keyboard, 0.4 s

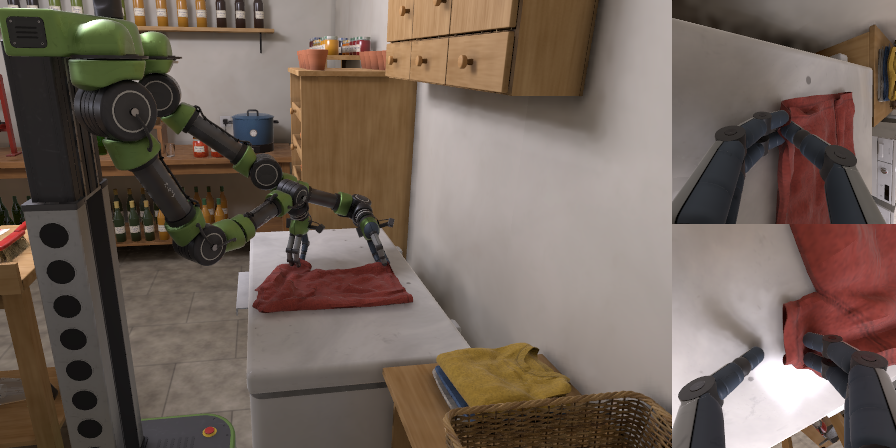R -113 613 1433, -4 99 -13, -33 -13 -93, 40, tips 0 -30 145, 12 28 146, -12 28 146. L 155 598 1392, 35 72 -60, -6 -62 -78, 0, tips 0 5 146, 12 -4 147, -12 -5 147. Base. Camera 1484, 0 32 95, 100 -1 0

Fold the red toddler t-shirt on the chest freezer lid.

R> a2 s5 k3 j1 x13 thumb 0 4 0 index 0 -6 0 middle 0 -5 0
